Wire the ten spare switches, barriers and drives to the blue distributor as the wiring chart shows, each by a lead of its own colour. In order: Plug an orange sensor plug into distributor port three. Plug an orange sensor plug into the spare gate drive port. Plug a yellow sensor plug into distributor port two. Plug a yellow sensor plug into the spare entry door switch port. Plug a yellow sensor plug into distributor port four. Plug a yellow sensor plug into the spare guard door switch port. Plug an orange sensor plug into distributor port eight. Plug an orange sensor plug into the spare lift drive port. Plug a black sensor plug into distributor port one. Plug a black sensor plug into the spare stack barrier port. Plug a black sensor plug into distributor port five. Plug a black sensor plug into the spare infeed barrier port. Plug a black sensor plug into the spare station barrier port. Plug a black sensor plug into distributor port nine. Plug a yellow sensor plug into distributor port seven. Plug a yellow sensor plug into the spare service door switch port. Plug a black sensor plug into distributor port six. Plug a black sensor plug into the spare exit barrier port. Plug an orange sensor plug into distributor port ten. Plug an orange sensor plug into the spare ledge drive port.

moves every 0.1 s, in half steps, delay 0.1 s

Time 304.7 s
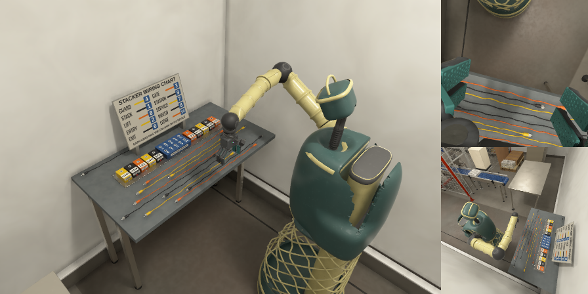C539 R512778573500600499432500427112e585701667

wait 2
R497496500500500503500
R493492502500502506500
R489486500500504506500
R486480500500504508500
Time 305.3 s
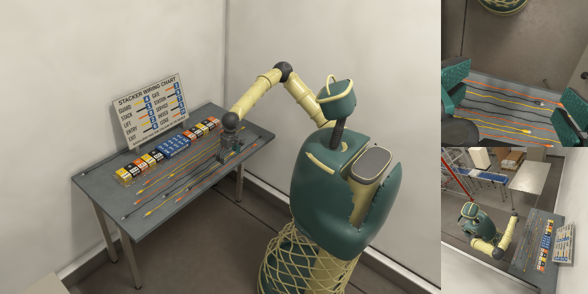C539 R512777573498600499431498427112e586701667

R480474501499506513500
R479468502498506517500
R475462504498506520500
R470454502499508521500
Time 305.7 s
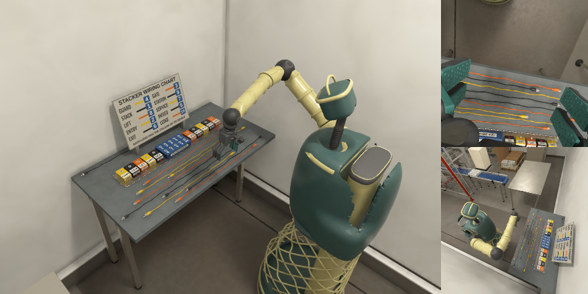C539 R508771573489599499429491430112e589698667

R467444500499510524500e527464492
R465436500497510527500e532462495
R465428500495508531500e535464498
R465420500494508533500e537462496
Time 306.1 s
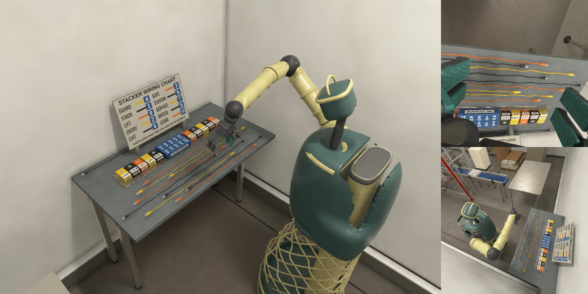C539 R499757573468595498427475437112e594691665

R466410498495508534500e541460495
R467398494494506538500e545458493
R471388490493506540500e548458493
R478376488490506540500e551456490
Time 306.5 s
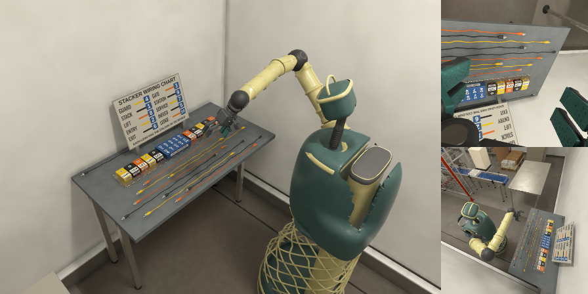C539 R492736572444583496433453442112e603682664

R483368484490502543500e555456489
R489358476491500544500e559454487
R499348472489498544500e563454485
R510342466487494546500e566456485
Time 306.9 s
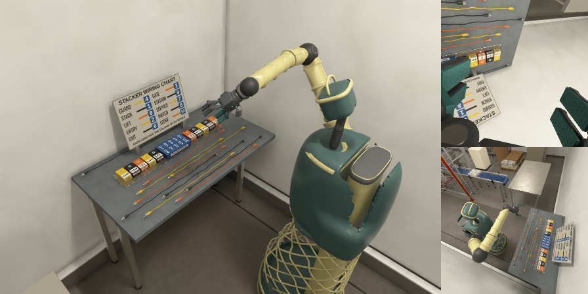C539 R489706568421561492451430448112e614672661

R521334460489490547500e569458482
R534326449489486550500e572458480
R548320435489480553500e571460477
R556326423490474551500e567462475
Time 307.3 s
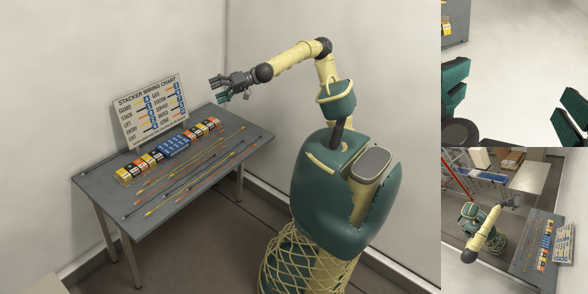C539 R495669558406528480484413453112e629662657

R556346418494468547500e554470474
R549378419498464540500e538478478
R536416424504460531500e516486483
R521450431508460524500e497494489
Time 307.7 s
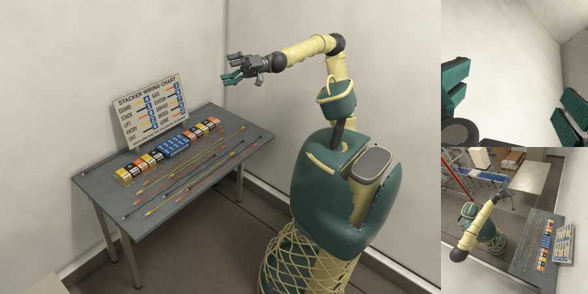C539 R506641543408500460519412457112e642655651

R508484439512460517500e480500492
R498510446517460511500e470502494
R493532455523462505500
R492552462527464498500e463506493
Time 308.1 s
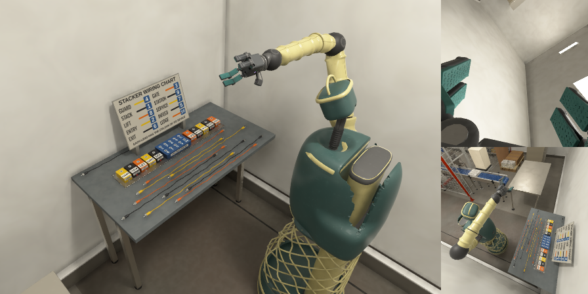C539 R509636527427495432545421458112e641653647

R491568472530466495500e464506491
R491582483534468491500e464504488
R491592495538472483500e466502487
R492600509540478480500e468500484
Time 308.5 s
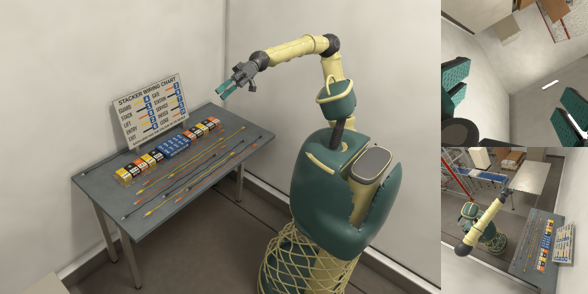C539 R508651522446516417552429452112e633653644

R492602520543482478500e471498481
R497598530544486473500e475498479
R503590538544494468500e478498477
R508578544543502463500e484496476
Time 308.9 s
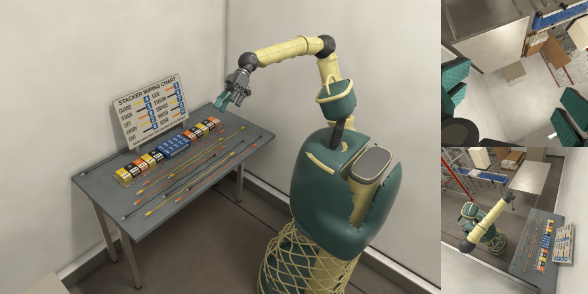C539 R507673527462550422547438437112e627654641

R516560548540510461500e488492475
R521540545536518462500e494490475
R527522539533524465500e498490476
R529506533529528469500e501490476
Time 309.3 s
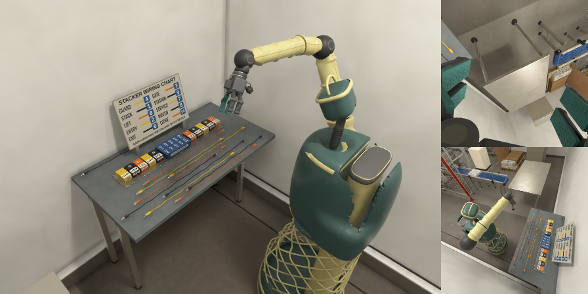C539 R510685538474578444524449418112e624653637

R531496529528532474500e504488479
R530488526525534477500e504490479
R529484525522536480500e505490480
R528482523521536484500e507490481
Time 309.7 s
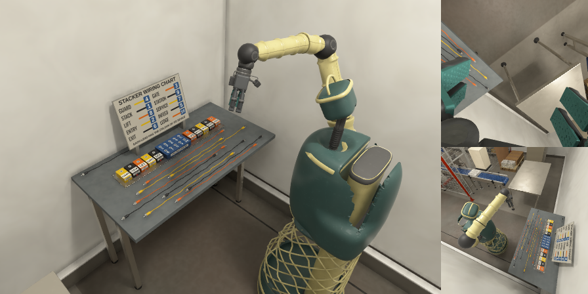C539 R517684545479592466494464407112e625651633

R528478523519536488500e507490481
R526478522518538490500e505492483
R525478523517538491500e504492484
R523476522518536492500e504492484
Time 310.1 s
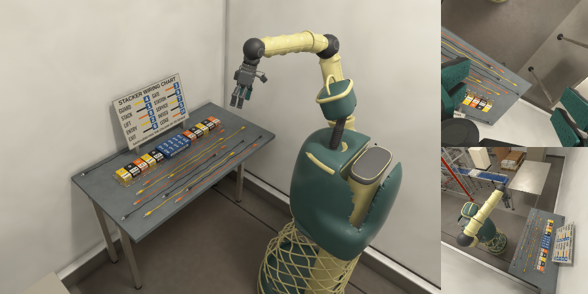C539 R522680551481597486464480409112e627649630

R522474521518534495500e504494484
R523474519516534498500e505494486
R522474518514534500500e507494487
R519474518514532500500e504494487
